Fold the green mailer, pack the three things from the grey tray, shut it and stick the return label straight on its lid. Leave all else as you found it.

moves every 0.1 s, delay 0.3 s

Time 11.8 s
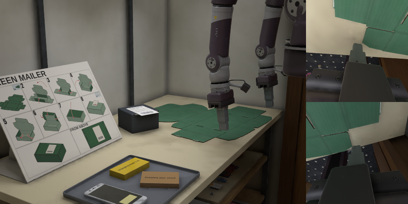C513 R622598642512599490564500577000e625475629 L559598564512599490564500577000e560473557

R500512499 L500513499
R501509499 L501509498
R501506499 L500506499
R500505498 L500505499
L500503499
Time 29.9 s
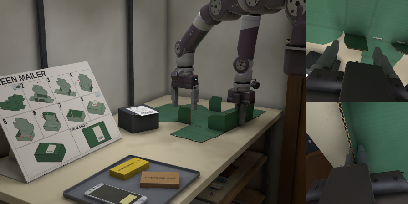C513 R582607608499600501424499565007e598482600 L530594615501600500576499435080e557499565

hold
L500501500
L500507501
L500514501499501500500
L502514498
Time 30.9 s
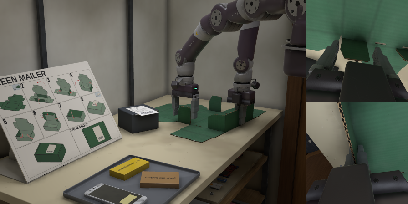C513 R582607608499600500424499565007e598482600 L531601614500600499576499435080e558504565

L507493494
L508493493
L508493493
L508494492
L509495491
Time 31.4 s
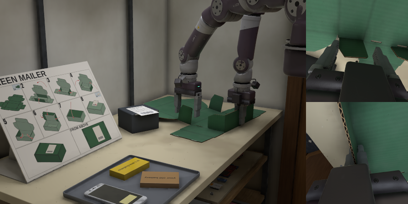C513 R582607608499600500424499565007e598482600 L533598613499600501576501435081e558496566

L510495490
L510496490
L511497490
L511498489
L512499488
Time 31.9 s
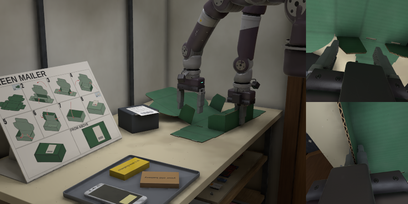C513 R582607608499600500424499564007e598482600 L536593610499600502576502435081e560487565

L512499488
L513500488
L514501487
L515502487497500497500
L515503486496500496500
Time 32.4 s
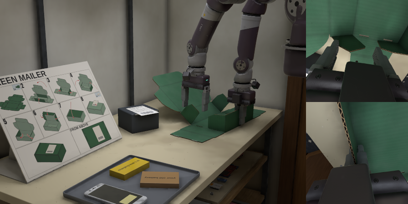C513 R582607608499600500424499564007e598482600 L540590606498600502576502435081e562481565

L515505486496501496495
L515509486496501496500
L514511487496500496492
L510512490498500498500
L506511492500500501500
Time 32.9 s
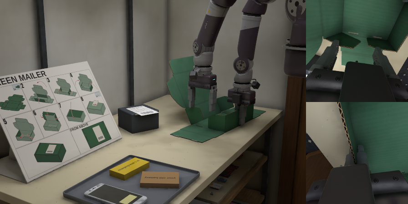C513 R582607608499600501424499564007e598482600 L546590601500600500576500435078e563477564

L504510494501500501500
L502508496500500501500
L502508496
hold
hold
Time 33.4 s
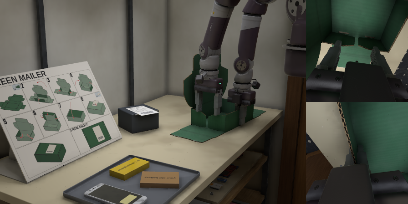C513 R582607608499600501424499564007e598482600 L550592597500600501575501434070e565476564

R501507499 L502506497
R501505499 L501505497
R500502499 L501503498
R500500499 L501502498
R498500497 L499502496
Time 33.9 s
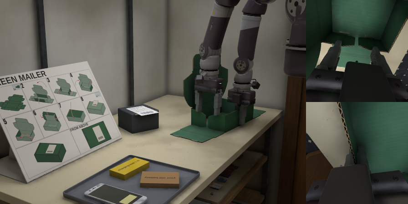C513 R582607608499600500424499564007e598482600 L550592597499600500575501434070e565476564

R495500494 L497502493
R492500490 L493503489
R490500488 L491502486
R489500487 L490502485
R489500486 L490502485
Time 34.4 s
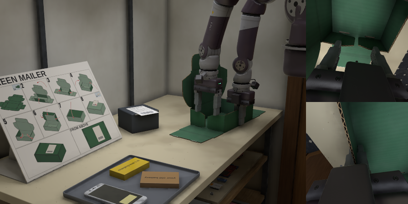C513 R581607606499600500424499565007e597482598 L548592596499600500575501434070e564475563

R489500487 L491502485
R489500487 L491502485
R490500487 L491502486
R489500487 L490502486
R489500487 L490502486
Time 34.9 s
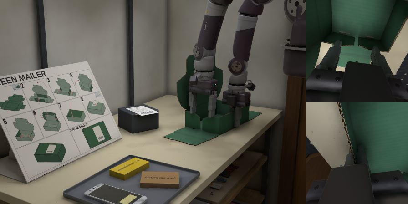C513 R576607600500600500424499564007e594483594 L543592590499600501575501434070e560474560

R489500487 L491502485
R490500487 L491502485
R490500487 L491502485
R490500487 L491502486
R490500488 L491502486
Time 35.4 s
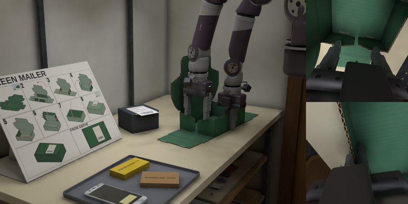C513 R570607594500600500424500564007e592483588 L538592583499600501576501434070e556473557

R491500490 L493502488
R494500492 L495502491
R497500495500501500500 L498504494
L501505496
R500500500 L502506496
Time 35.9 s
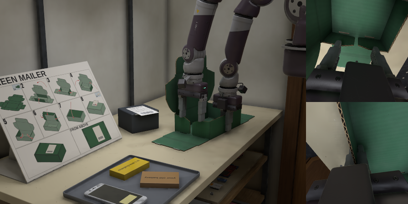C513 R565607588500600500423500564007e590484583 L532592577499600500575501434070e552472553

L502507496
L502508496
hold
hold
R500498500500500500510
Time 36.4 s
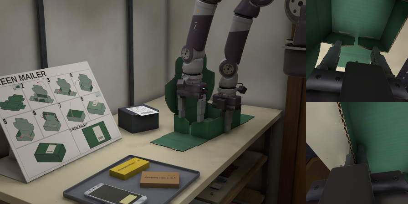C513 R564607587500600500424500565007e589485582 L532592577499600501575501434070e551473553

R500495500500500500513
R501492500
R501488500
R501475499
R500462500
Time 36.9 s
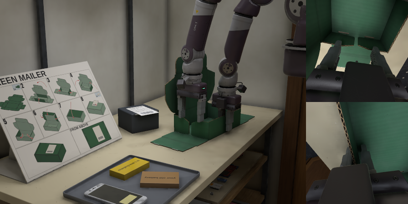C513 R564606587499600500424499565020e589484582 L532593577500600500576501434070e551473553

R503453507500503500500
R508453517500507499500
R514468529500515499500
R519487539500524499500
R521498545500528499500e508498517 Le497504504
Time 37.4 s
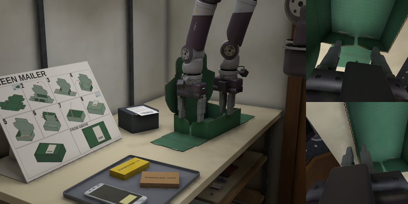C513 R565588590499600501426499567020e593470582 L532593577500600500576500434070e551473553

R521501546500529499500
R522502546500529500500
R522502546500530500480
R521502546501530500500
R521502546501529500500
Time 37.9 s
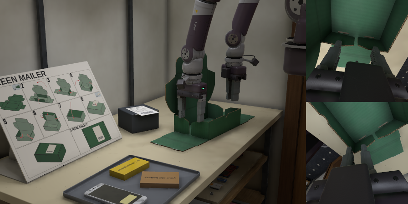C513 R575583611500600500461500592020e601463596 L532593577500600500576500434070e550472553

R521502546501529499500
R521502546501529499500
R520504545501529500500
R520509542501529500500
R516521533501528499500
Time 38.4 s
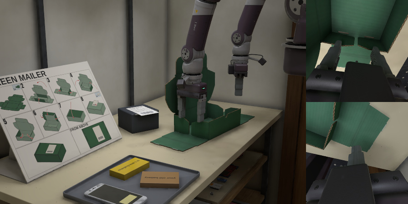C513 R586584635500600499514501599000e610465612 L532593577500600500576500434070e550472553

R510531521501525499500
R505530510501520500500
R501522503501514500500
R500512500501508500500
hold
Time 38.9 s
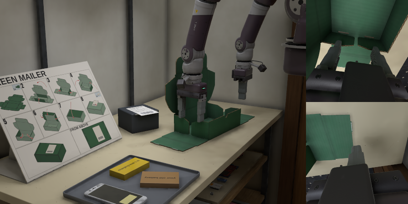C513 R594594652500600499558500581000e616475624 L532593577500600500576500434070e550472553

hold
hold
R498507499500499500500
R498514500
R498517500
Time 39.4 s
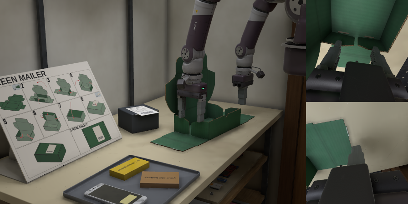C513 R595599653500600500566500575000e616481625 L532593577500600500576500434070e550472553

R499516499
R500512499
R500509499
R500507500
R500505499
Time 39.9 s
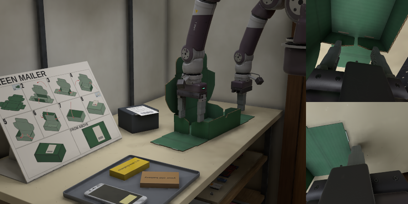C513 R594607653500600500565500576000e615489626 L532593577500600500576500434070e550472553

R500503499
hold
hold
R499500499
R499499498
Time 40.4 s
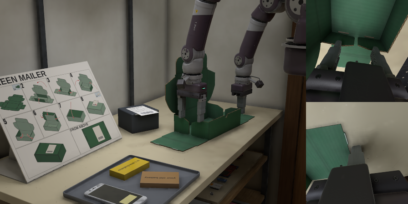C513 R594609653500600500566500576000e615491626 L532593577500600500576500434070e550472553

R498499497
R497499495
R496499495
R496499495
R497499496499499501500
R498498497497500503500
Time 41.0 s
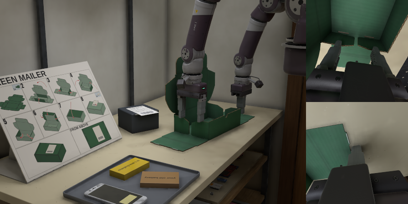C513 R593609652500600500566500576000e614490625 L532593577500600500576500434070e550472553

R498497496493500506500
R498496496490500508500
R498495496487500510500
R498493495486500512500
R496492494486500513500
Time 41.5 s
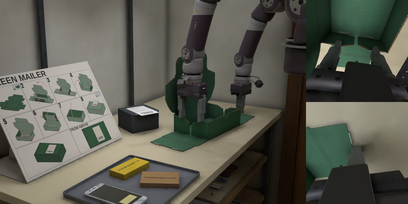C513 R592608651496600496565506576000e615490626 L532592577500600500575500434070e550472553

R494491493486500513500
R492490490487500511500
R490489488490500509500
R489487485493500506500
R488487483494500504500
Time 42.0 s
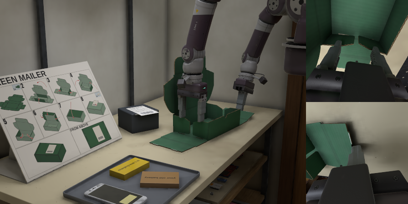C513 R591605650475593472560537571000e624494632 L532592577500600500575500434070e550472553

R487486481495500503500
R485484480496500503500
R484482478497500502500
R484482479497500501500
R490488486
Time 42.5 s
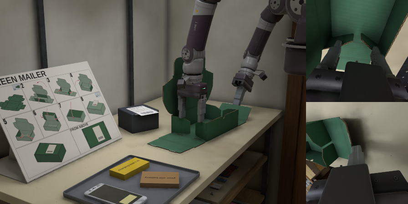C513 R586598644465585461555552565000e624491632 L532593577499600500575500434070e550472553

hold
hold
hold
hold
R495496493
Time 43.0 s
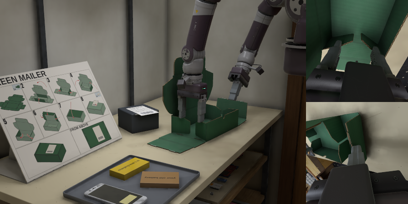C513 R580591637464583458554556563000e621485629 L532593577500600500575500434070e550472553

R491494488500500500524
R490498487502500499500
R490504488503500498540
R488508485503500497530
R485510481503500497508
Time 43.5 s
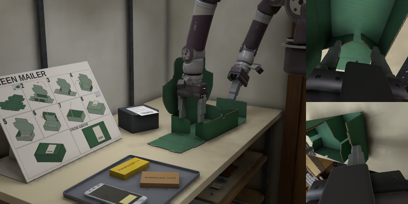C513 R578590635464583458554556563010e620484628 L532593577499600500575500434070e550472553

R484507480502500498500
R484502480501500499496
R485498482
R487497484500500500500
R490498488503500498500
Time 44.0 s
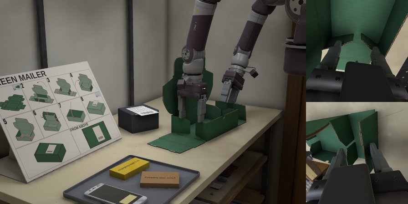C513 R572593627467587462556550566058e614484622 L532593577499600500575500434070e550472553

R492499491506500495500
R495500494505500496500
hold
hold
hold
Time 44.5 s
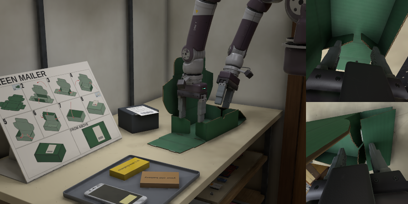C513 R565593620472590468559543569054e607480615 L532593577499600500575500434070e550472554

R502499501495500503500
R504499502491499507486
R505501504490499509500
R505502505491500508479
R505504506493500506500
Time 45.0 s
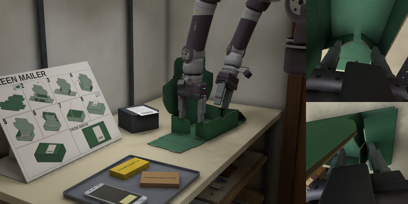C513 R566593620470588464558547567053e609482618 L532593577500600500575500434070e550472553

R505506506495500504480
R505505505499500501500
R503504503502500498500
R503503503505500496500
R504504504506500495508
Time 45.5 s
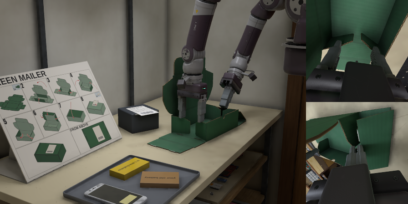C513 R569594623461579454551561561000e614489623 L532593577499600500575500434070e550472553

R505504506506500495500
R505505506505500496518
R506505506503500497500
R506506506501500499520
R506507507
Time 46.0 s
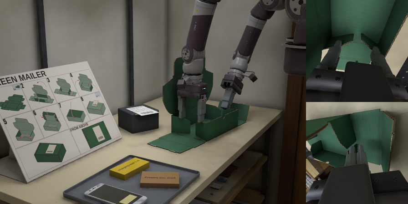C513 R571597626466585459555553565006e613488623 L532593577500600500575500434070e550472553

R505507506500500500518
R503507502499500501500
R500506499498500502500
R499506497497501503500
R498506497496501503500
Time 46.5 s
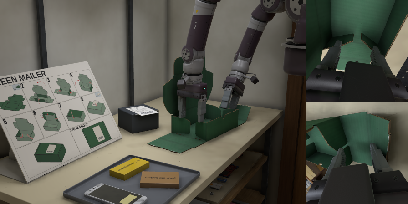C513 R574600629468586461556551566062e615491625 L532593577499600500575500434070e550472553

hold
hold
hold
R505489503
R511477509500501499500
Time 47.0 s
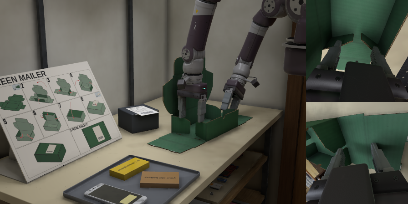C513 R574603630464583458554555564062e616495626 L532593577499600500575500434070e550472553

R515467514502501498500
R516465515503501497500
R512470513503500497500
R508479509502500498500
R503489504
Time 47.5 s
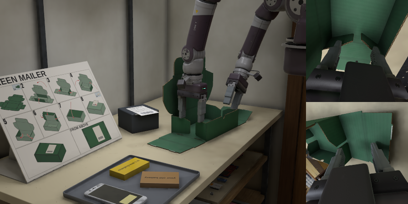C513 R579593634465585460556553564062e620483627 L532593577499600500575500434070e550472553

R501496501500500499500
hold
hold
hold
hold
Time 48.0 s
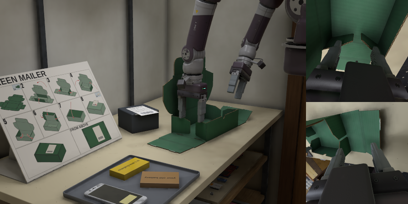C513 R582586638467586462557550565062e622478627 L532593577500600500575500434070e550472553

hold
R499500499
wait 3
R505510507500499500492
R509522515499498501482
R511528516498499502500
R509527512499500502488
R504522505499500501500
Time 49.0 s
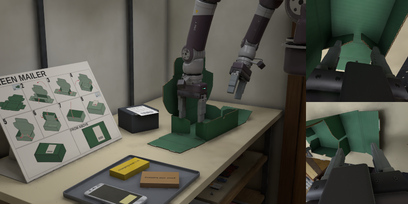C513 R583587639467586462557550565060e622480628 L532593577500600500575500434070e550472554

R499516498499500501500
R495506494499501502500
R493498492499501502496
R493492491
R493491491500500500494
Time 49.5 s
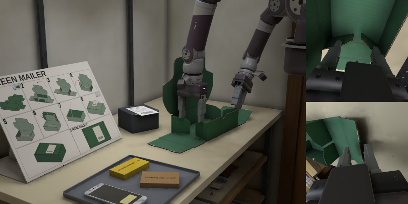C513 R586600644466584458554554564032e625495633 L532593577499600500575500434070e550472553

R493494492
R494497493500500500488
R496499495
R498500497500500500490
R499499498
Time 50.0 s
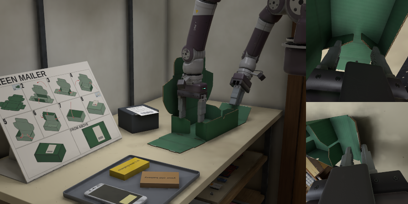C513 R582598640464583458554555563011e623492631 L532593577499600500575500434070e550472553

R499498498
R498494497501500498500
R497489495504500496500
R495484493507501493500
R493481490509501492500
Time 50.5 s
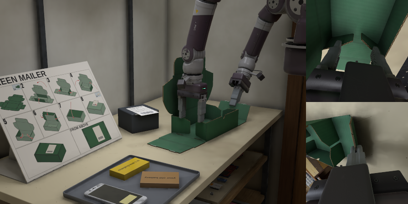C513 R582597639464583458554555564002e622491631 L532593577499600500575500434070e550472553

R490479488510500491500
R488479486510500490500
R486479484510500490500
R484481481510500491500
R483484480509500491500
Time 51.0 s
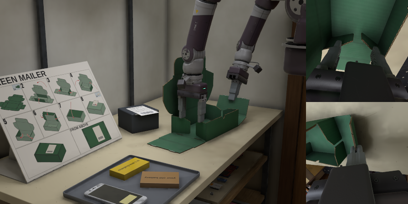C513 R579589635477594474561535572002e614474621 L532593577499600500576500435070e550472553

R482487479509500491500
R482491478508500492500
R482494479507501493500
R489498486502501497500
R497500496496500502516
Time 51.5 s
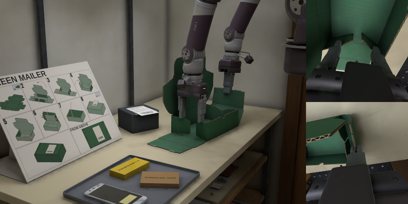C513 R572580628492599492564511576002e606465609 L532593577499600500576500435070e550472554

R506500507491501506500
R513498515487501509518
R518496521486501510500
R521494524486501511512
R522497525487501510500
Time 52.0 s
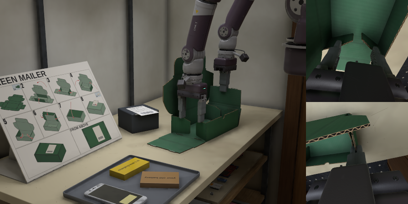C513 R570578624493599493564510576002e606463608 L532593577500600500576500435070e550472553

R520499524488500509500
R513501514493500505500
hold
hold
hold
